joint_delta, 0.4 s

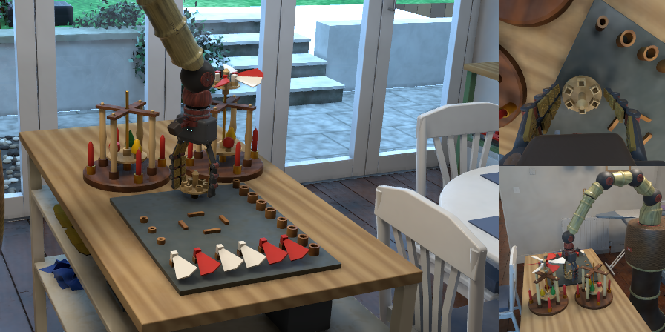R joints -2 50 31 66 0 32 -18, 698 19 843, 0 0 -100, 34 -94 0, 89. Torso joints 381. Base. Camera -308 -1543 1561, 56 75 -33, 81 -58 5

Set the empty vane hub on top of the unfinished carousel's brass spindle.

R501500500499500500499481 B500500500
